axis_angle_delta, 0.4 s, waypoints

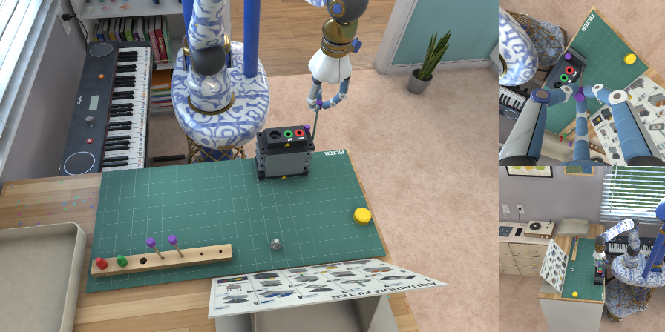R 373 261 296, -1 0 -100, 99 14 -1, 11, tips 0 -15 146, 8 6 145, -14 8 146. Base. Camera 959 6 873, -59 9 -81, 12 99 2

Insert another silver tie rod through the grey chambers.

position: 0.1 0.4 -2.3; rotation: -0.99 0.10 0.00 2.1; gripper: 0.0; thumb: 0.0 1.5 -0.7; index: -1.3 -0.7 -0.8; middle: 1.6 -1.5 -1.2
base: 0.0 0.0 0.0
